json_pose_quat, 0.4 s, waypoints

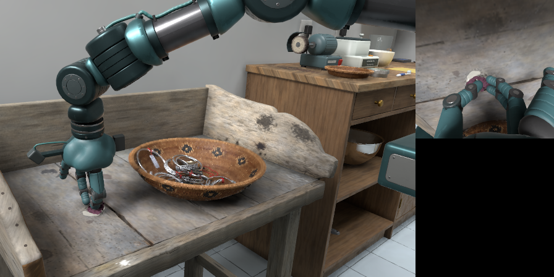R 563 543 21, 9 -8 -99, 98 -15 10, 6, tips 0 -13 145, 35 102 129, 12 10 147, -12 11 147, -35 102 129. Camera -104 849 384, 70 -65 -30, -66 -75 6
{"arm": {"position": [0.563, 0.543, 0.021], "rotation": [0.061, 0.759, 0.648, 0.009], "gripper": 0.006, "thumb": [0.000, -0.013, 0.145], "index": [0.035, 0.102, 0.129], "middle": [0.012, 0.010, 0.147], "ring": [-0.012, 0.011, 0.147], "little": [-0.035, 0.102, 0.129]}}

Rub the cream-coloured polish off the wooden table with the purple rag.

{"arm": {"position": [0.562, 0.562, 0.020], "rotation": [0.062, 0.759, 0.648, 0.009], "gripper": 0.008, "thumb": [0.000, -0.015, 0.145], "middle": [0.012, 0.011, 0.147]}}
